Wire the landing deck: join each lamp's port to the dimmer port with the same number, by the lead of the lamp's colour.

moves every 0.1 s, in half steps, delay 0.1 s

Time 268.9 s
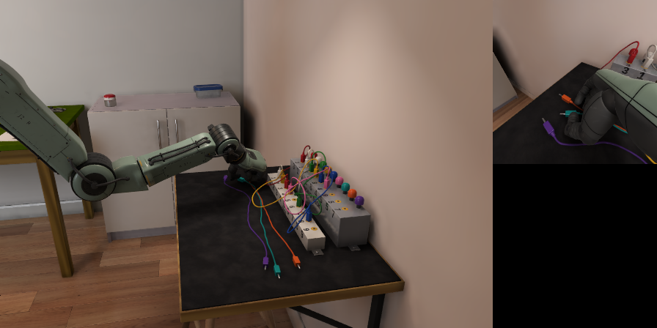C522 R497628538478587545590500544010t523536629i523577631m508553589r486548580e406593462

R499514502
hold
hold
Ri500499500
Rt500503500i501496500
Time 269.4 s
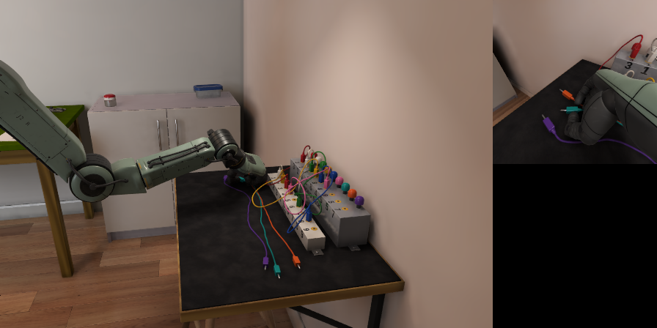C522 R497631538478587545590500544010t523536629i523577630m508553589r486548580e406593461

Rt500504500i501495500
Ri501495500
Ri500495500
Rt500501500i500495500
Rt499501500i500495500
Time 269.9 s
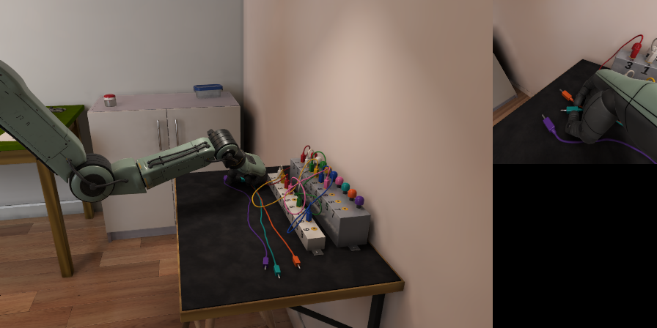C522 R497631538478587545590500544003t523540629i524572631m508553589r486548580e406593461

Rt499500500i500498500
Rt500506497i501493497m500500499r500500498
Rt502515493i503486492m500500496r500500496
Rt503522488i504480487
Ri504480487m500500496r500500496
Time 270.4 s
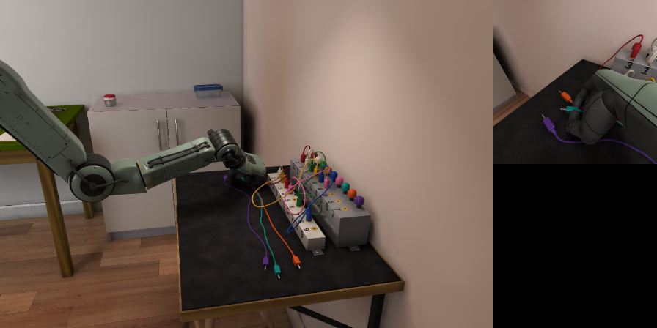C522 R497631538478587545590500544000t522542628i525568631m508553588r486548578e406593461

Rt503521488m500500496r500500497
Rm500500496r500500497
Ri504479487m500500496r500501497
hold
Rt503521488m500500496r500501497
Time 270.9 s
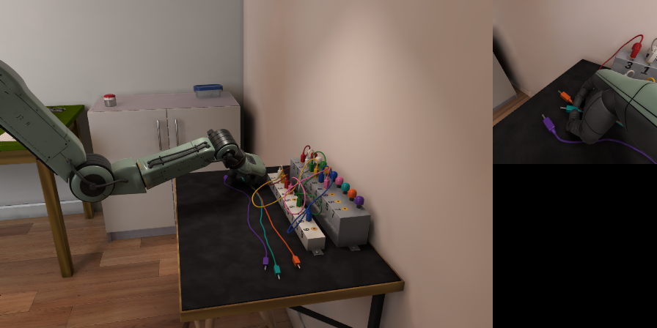C522 R497631538478587545590500544000t522542628i525568631m508553581r486549573e406593461

hold
Rt503522488m500501497r500501497
hold
hold
Rt503522487i505478485m500500499r500501499
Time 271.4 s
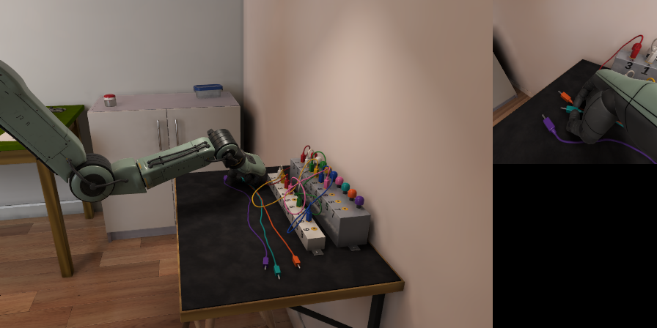C522 R497631538478587545590500544000t522542629i524568631m508554576r486550568e406593462

hold
R500492500
R500478500
R500466500
R500462500
R500472500
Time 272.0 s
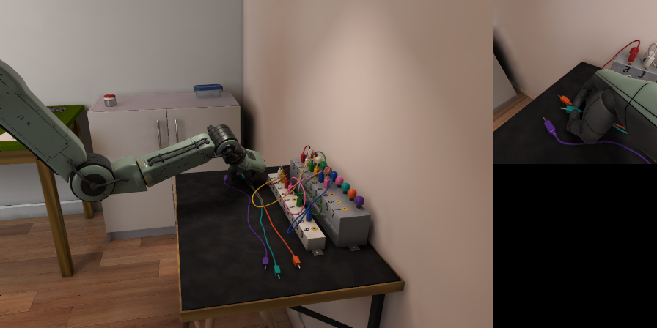C522 R497626538478587545590500544000t522542629i524568631m508554576r486551568e406593462

R500486500
hold
hold
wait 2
R507470473490498489500
R515440444479494478500
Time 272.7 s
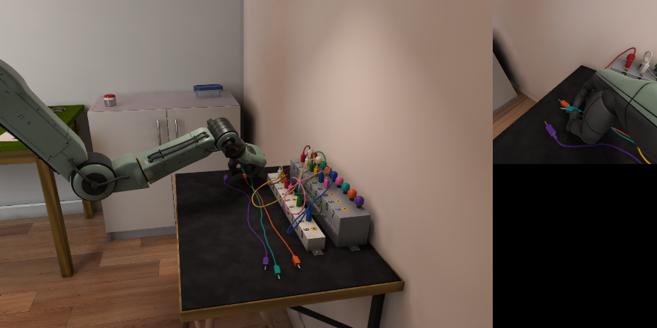C522 R497623538478587545590500544000t522542629i524568631m508554576r486551568e407592462

R518430434474494474500
R518432434472494474500
R518432434472492474500
R518434434474492474500
R516434434474492474500
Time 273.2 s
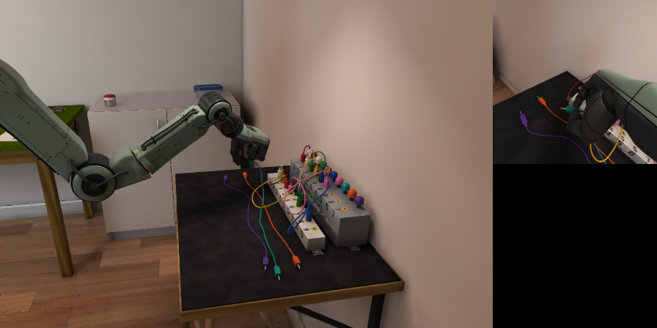C522 R502606520498597523586490550000t522542629i524568631m508554576r486551568e408592460

R518436434472494474500
R520444433472494474500
R522452433472492474500
R524462432474492474500
R525472430474494474500
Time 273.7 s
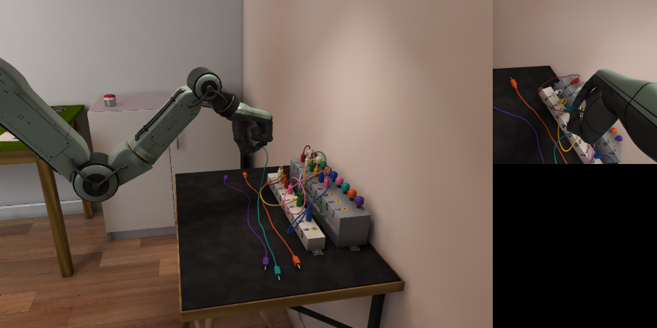C522 R508590501523597499579482559000t522542629i524568631m508554576r486551568e410591458

R527484429472494474500
R531494430472494474500
R534506428474494474500
R536516427474494472500
R539526425474492472500
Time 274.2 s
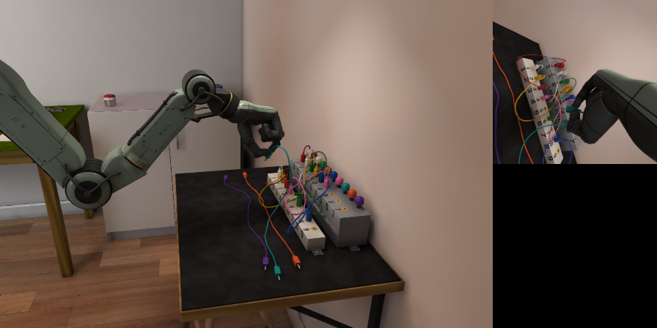C522 R519586478549584476569480570000t522542629i524568632m508554576r486551568e406595451

R539532425474492474500
R541536424474494474500
R543538425474494472500
R541540424474494472500
R538536429476494475500
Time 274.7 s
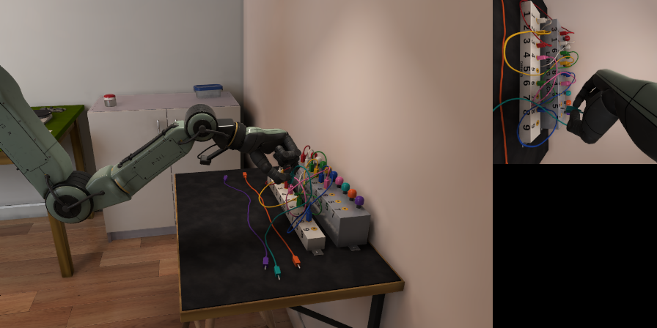C522 R530593458568564463560482578000t522542629i524568632m508554576r486551568e400598445

R522522456486496484500
R508508486
hold
hold
hold
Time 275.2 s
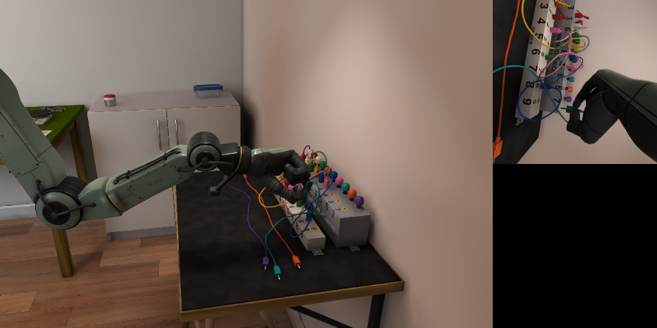C522 R536598448576550458555485582000t522542629i524568632m508554576r486551568e397600442

hold
hold
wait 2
R523502506
R544506512
R537518510
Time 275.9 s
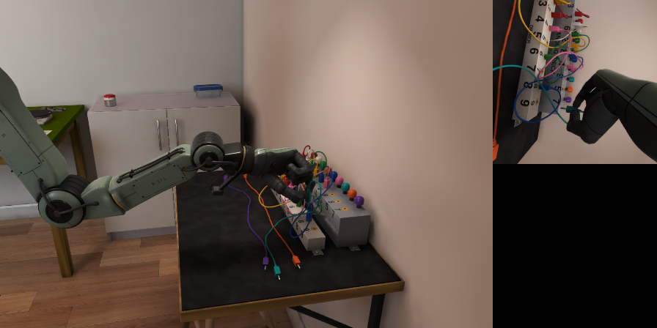C522 R539598449576550458555484582000t522542629i524568632m508554576r486551568e399599442

R517534505
R504540501
R500544500
R500546500
R500544500
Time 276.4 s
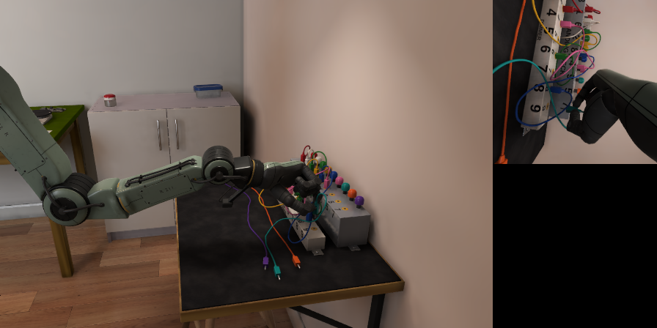C522 R543608450576550458555484582000t522542629i524568632m508554576r486551568e401598443

R498526499
R498508499
hold
hold
hold
hold
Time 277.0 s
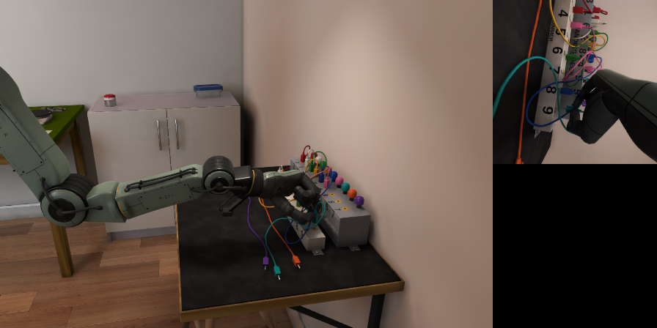C522 R543613450576550458555484582000t522542629i524568632m508554576r486551568e400598442

R500502500
R500506500
R500510500
R500510500
R500510500
R500508500
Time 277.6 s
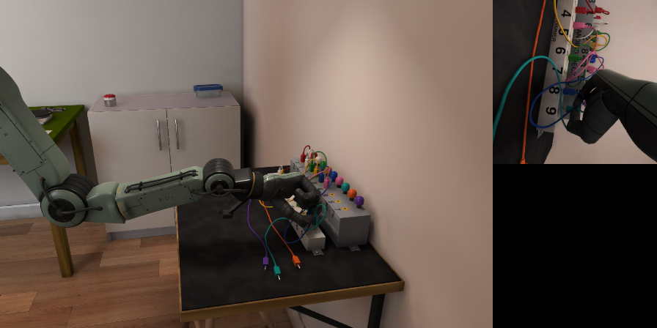C522 R543615450576550458555484582000t522542629i524568632m508554576r486551568e400598442

hold
hold
hold
hold
hold
R500510500502500501500
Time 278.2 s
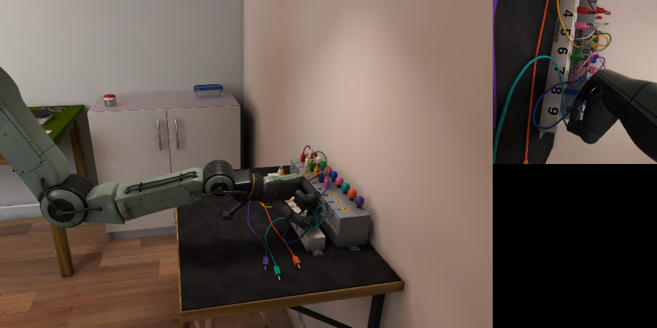C522 R543616450576550458555484582000t522542629i524568632m508554576r486551568e400599442

R500518500504500499500
R498522499505500495500
R498526501507500496500
R499528502507500498500
R499530502505500497500
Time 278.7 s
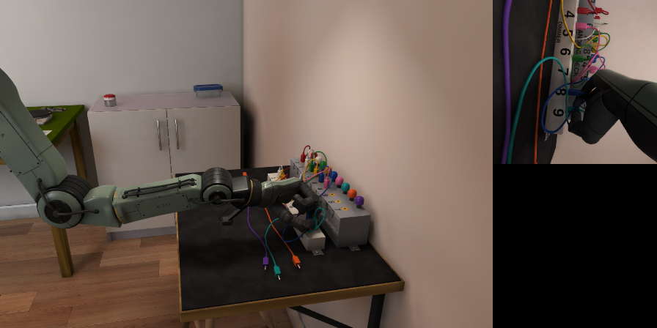C522 R543618450577550461555478581000t519543628i524568632m508554576r486551568e398599442

R499530502
R497530503502498501500
R497528503499498502500
hold
hold
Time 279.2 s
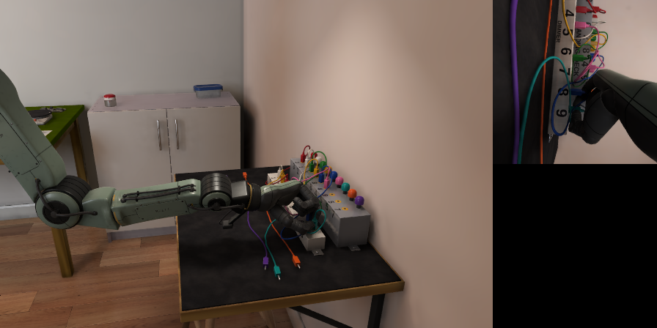C522 R543619450578550462555475580000t518543628i524568632m508554576r486551568e398599442

R497514503i505478486
R497500503t506515492i504485490m500500503r500499502
R497498503t504503498i501498496m500499507r500497507
Rt503494501i499507499m500501510r500498508
Rt503493501i499509499m500500510r500499507
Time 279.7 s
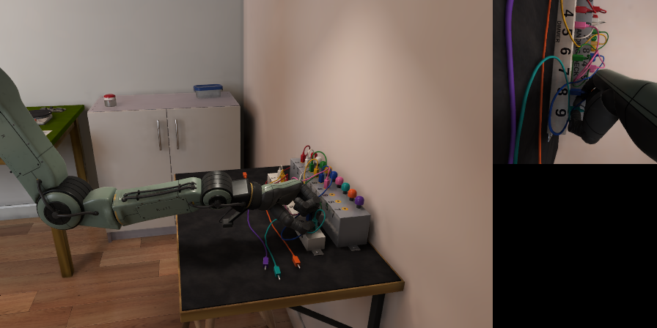C522 R543619450577551462555476580000t520543628i524569631m508552580r486549572e398599442

R498498506t502492501i499508500m500500508r500500506
R499484504t502494500i500504500m500500507
R499466502i500500501
R500456500t500499500i500499500
R498456501t499502500m500500499
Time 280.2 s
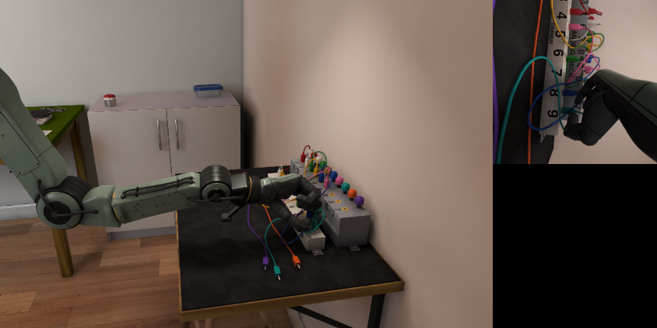C522 R542614450578550462554476581012t523534628i524577631m508553592r486549580e397599442

R493460502m500500498
R488462507
R474468512
R463476515500502500500
R458484509501510502500
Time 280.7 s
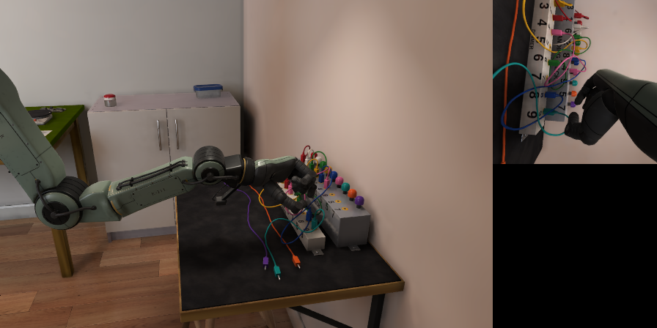C522 R538604452578550462554476580010t522536629i523577630m508553590r486549580e396600442

R457488499501516504500
R459494485502524507500
R461498475502532509500
R461500469502534509500
R461502469504536509500
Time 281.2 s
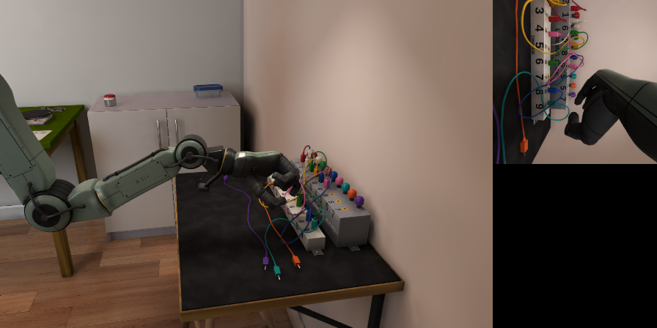C522 R526602449565555448571478567010t522536629i523577630m508553590r486549580e389603444

R463504467503536511500
R467506468501536511500
R475512469501536511500
R484518469501536511500
R492526469503536511500
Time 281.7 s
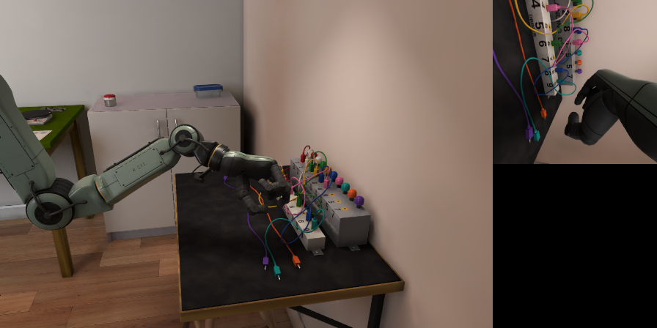C522 R515604439539562432591484538010t522536629i523577630m508553590r486549580e388603447

R498532468504536509500
R504536468502534509500
R512540470501534511500
R515544469503534511500
R514540471504532509500
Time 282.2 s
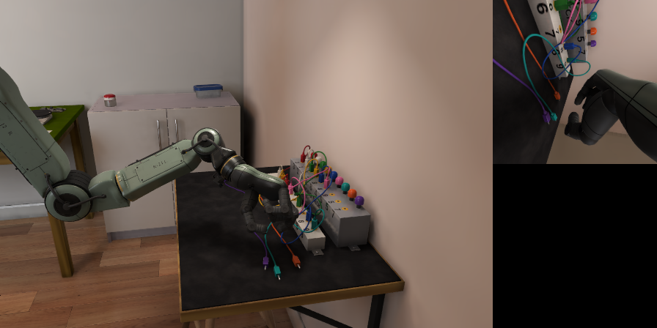C522 R515614429509566426600493505010t522536629i523577630m508553590r486549580e398599449

R507524481501520504500
R502508494499506502500
hold
hold
R503514474
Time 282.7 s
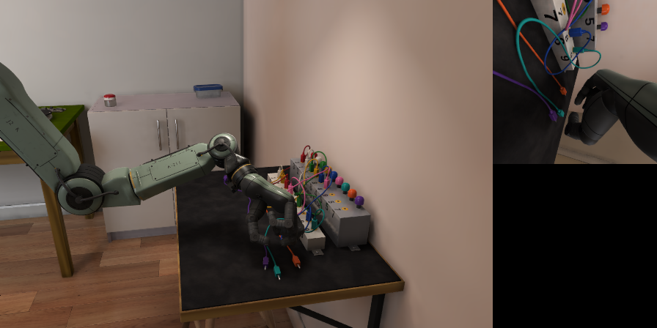C522 R516618426497567426600496493010t522536629i523577630m508553590r486549580e405595450

R506528448500498500500
R503534441
R502532453
R501532480
R499528504
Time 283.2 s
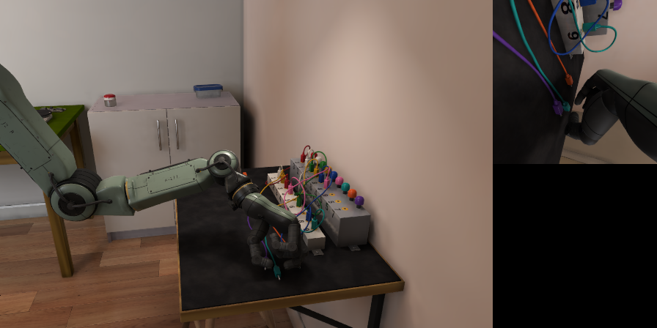C522 R517627414497567426600496493010t522536629i523577630m508553590r486549580e403597446

R498520516
R497508518
R499502512
R499502504
hold
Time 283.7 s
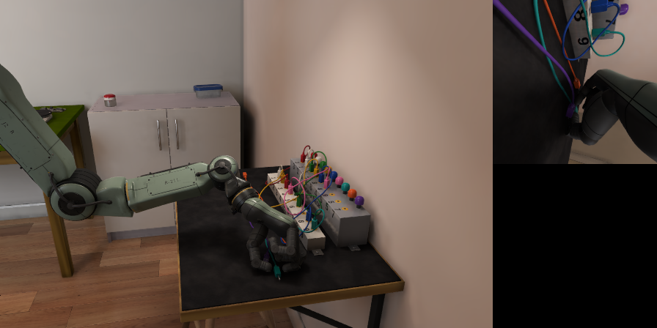C522 R516630418498567426600496494010t521536628i523577630m508553590r486549580e402597447

hold
Ri500498500
Rt501503500i501495500
hold
Rt501503500i501495500
Rt500502500i500495500
Rt500502500i500495500
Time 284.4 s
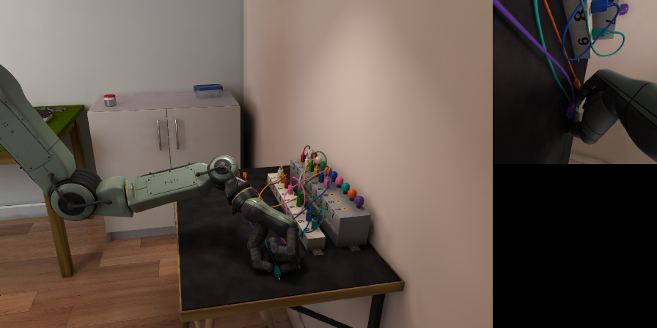C522 R516630418498567426600496494004t522539628i524572631m508553590r486549580e402597447

Rt500503500i500495500
Rt500499500i500499500
Rt501506497i501493496m500500498r500500498
Rt502514492i503486491m500499496r500500496
Rt503520489i504481487
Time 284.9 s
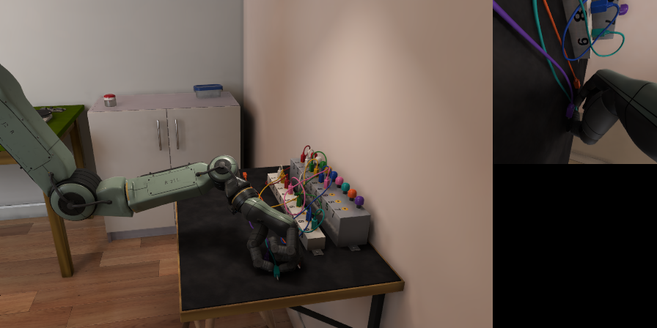C522 R516630418498567426600496494000t522542627i525568630m508553588r486549578e402597447

Rt503518491i504482488m500500496r500500496
Rt503520491i504480488m500500496r500500497
Rm500500496r500500497
Ri504480487m500500496r500501497
Rt502519489m500500496r500501497
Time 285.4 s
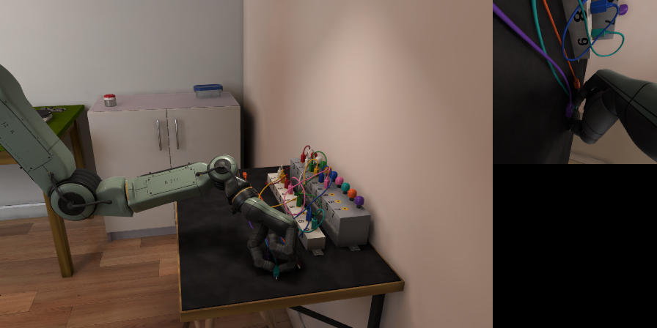C522 R516629418498567426600496494000t522543628i525568631m508552582r486549573e402597447

hold
R501498498t503519489m500500497r500501497
R500478500504500499500
R501454502510504494500t503517491i504481488m500501497r500501498
R503444513517508490500t502513493i503484490r500501498
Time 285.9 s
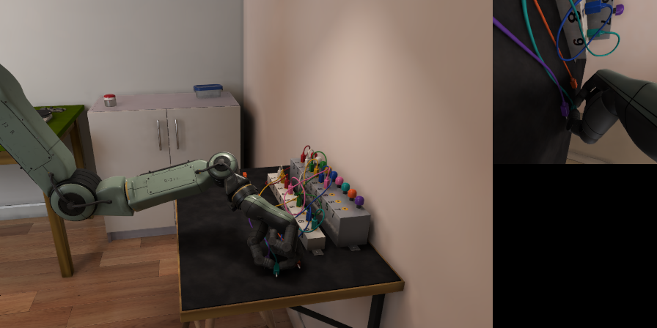C522 R516626418498569427600495493000t522543628i525568631m508552578r486551568e402597447

R504446522522512487500t501509496i502488493m500501497r500501498
R505450528527514484500t501508497i502490494m500501498r500501498
R506452533529514485500m500501499r500501500
R506452533529514485500m500500501
R504452532529516483500
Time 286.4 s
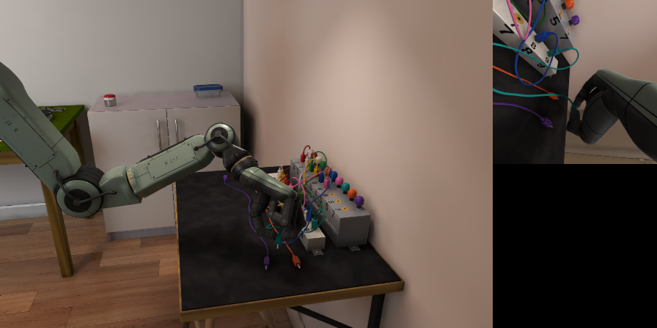C522 R518613426501584446597485479000t522542628i525568631m508554574r486552566e406595447

R506454533529516483500
R506456533529514483500
R508460533531514484500
R512464534531514484500
R516468533529514485500
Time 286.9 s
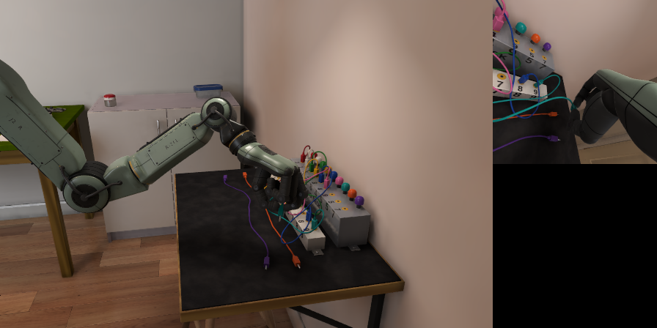C522 R520601436510595472589478460000t522542628i525568631m508554575r486552567e410593448

R516472533529516485500
R517476536529516483500
R521480537529514483500
R526486536531514484500t501510495i502488492
R528490536531514484500t502512494i503486491
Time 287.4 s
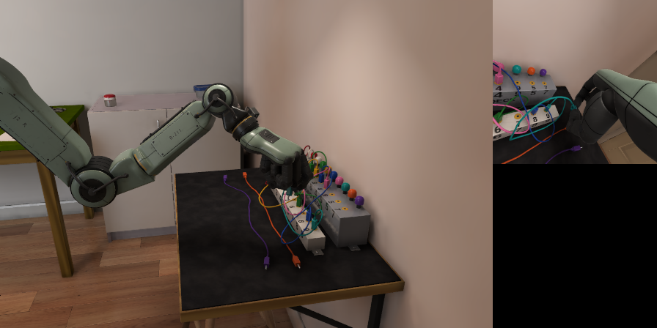C522 R527594448525597500577480440000t522542628i524568631m508554575r486552567e414590450

R529494537529514483500t502514493i503484490
R531496537530514481500t502516492i503482488
R533500540530514481500t502518490i500481487
R533502540529514483500t503519490i502480486
R535502540529514483500
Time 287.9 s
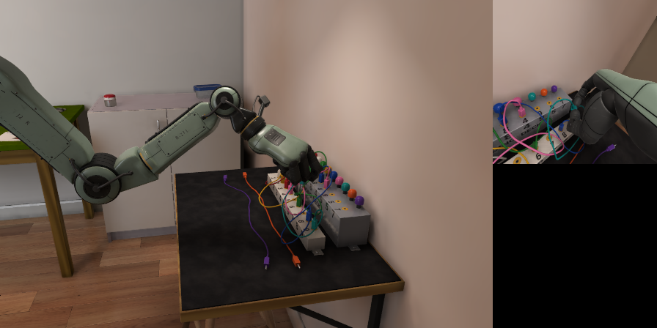C522 R535593459540589520566487427000t522542628i525568631m508554575r486552567e415589452

R535504540529516483500i504480486
R535504540530516481500
R533504538529514483500
R519502524517508490500
hold
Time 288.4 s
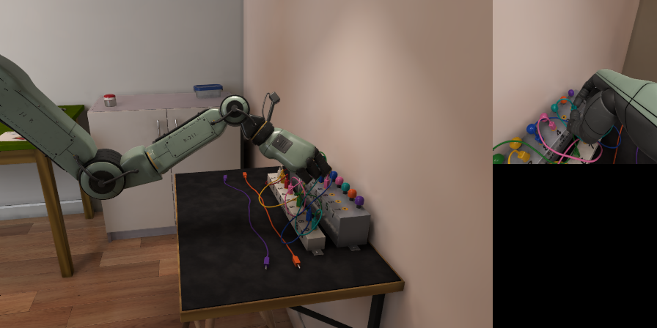C522 R545594470557574536554499416000t522542628i525568631m508554575r486552567e416587455

Rt504518491i504481487
Rt503514493i503485490m500501499r500500499
Rt502509496i502489493m500501498
R506500500t502508497i501490494m500500499
R524502502502500499500
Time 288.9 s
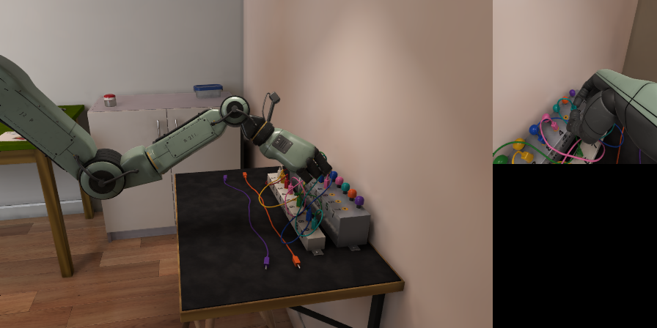C522 R546593471557574536554499416000t522542628i524567631m508555574r486552566e417587455

R545502504m500500501r500500501
R552504506501500498500t502509496i502489493m500500501
R546508506501500498500t502512495i503487492
R526520505501500498500t502514493i503486490
R508530502t502516492i503484489
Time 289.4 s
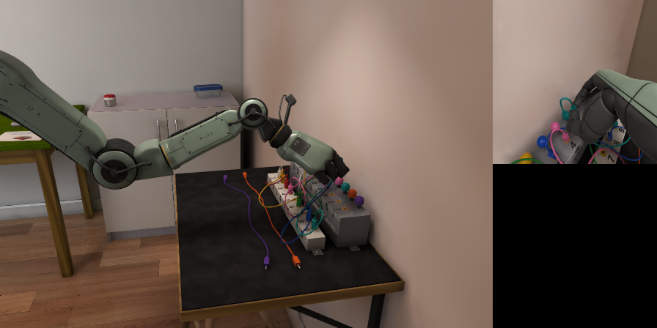C522 R557595472558572537554500416000t523542628i526567631m508554575r486552567e424581456

R499538504t502515493
R497538503t501510495i499488492m500500499r500500499
R498524501t502508497i500490494
R498506501m500500501
Ri502491494m500500501r500500501
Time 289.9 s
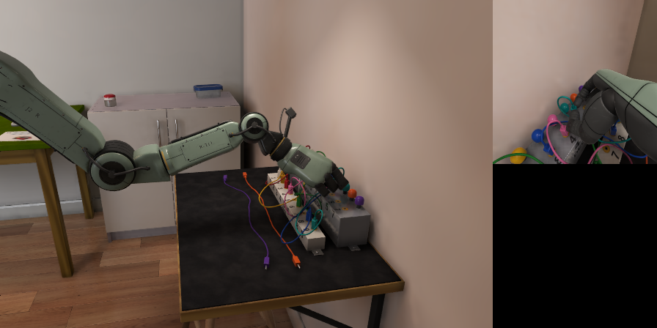C522 R557603473559572537554499416000t523542628i525567631m508554574r486552566e422582456

hold
R500502500
R501504498
R499508498498500499500
R498510499
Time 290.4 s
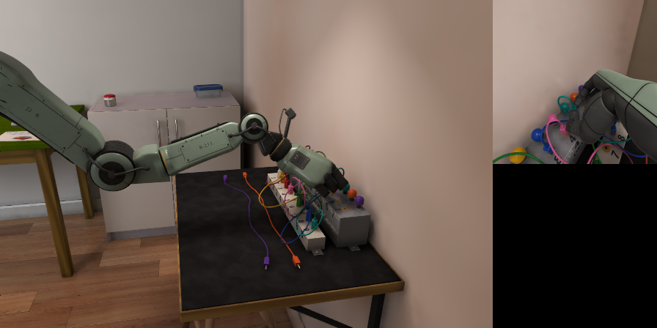C522 R557604473559572537554499416000t523542629i525567631m508554575r486552567e422583456

R498512499
R500512500
R500512500
Rt501510496i502490494
Rt501512495i502488493
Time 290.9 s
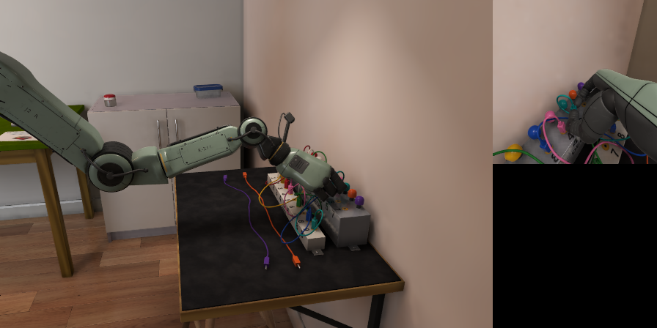C522 R557606473559572537554498416000t523542628i525567630m508554575r486552567e421583456

Rt501514493i503486491
R500504500t502516492i504484490
Rt502519490i504481488
R500508500t502520489i504481487
R502514501
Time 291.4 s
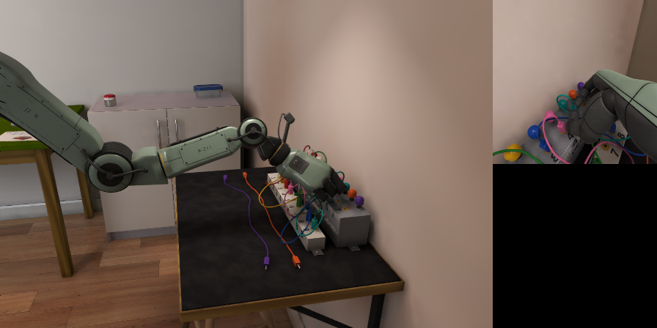C522 R557607473559572537554498416000t524542628i525567630m508554575r486552567e421583456

R502520501
R500524500499500502500
R502528501t502521488i504480487
R502528499
R501532498
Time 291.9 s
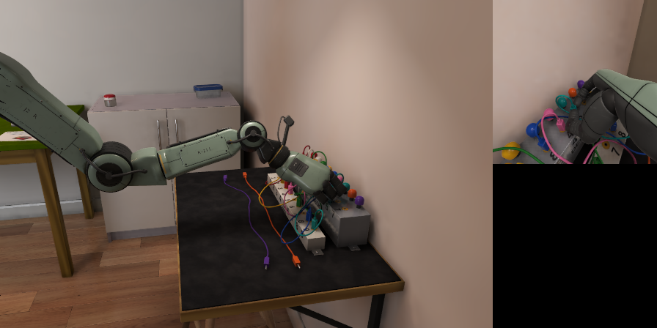C522 R557608473559572537554498416000t524542628i525567630m508554575r486552567e421583456

R500536500
hold
hold
R500516500t500519491i504482490m500499501r500499501
R500502500t499510495i502493495m500499506r500498505
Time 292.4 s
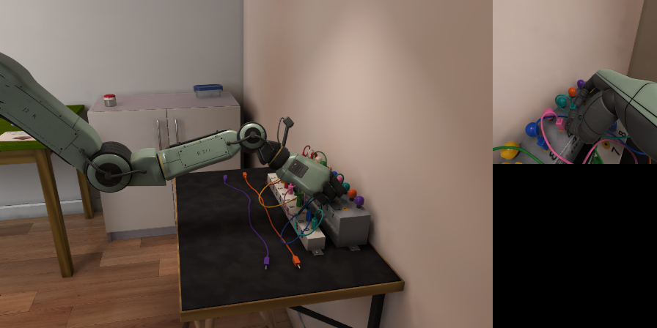C522 R557609473559572537554498416000t525541628i525567630m508554575r486552567e421584456

R502498501t498499499i500505499m500497510r500498507
Rt498495501i499509500m500499510r500496509
R501498498t497493501i498510501m500501508r500498508
R499498496t498494501m500501505
R489494493t499498500i499502500
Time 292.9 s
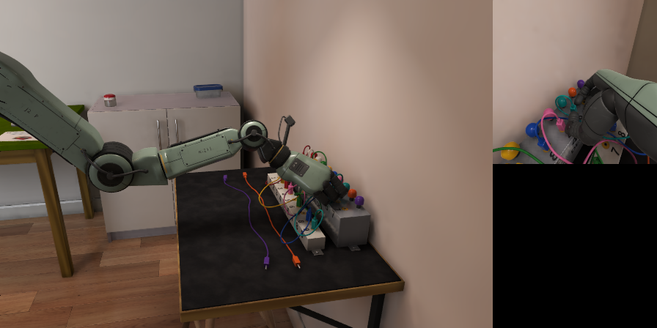C522 R557608473558572536554498416009t522536628i524577630m508553588r486548579e421583456

R477486486i500499500
R472470482
R469456483
R464448488500496500500
R455452498498492501500
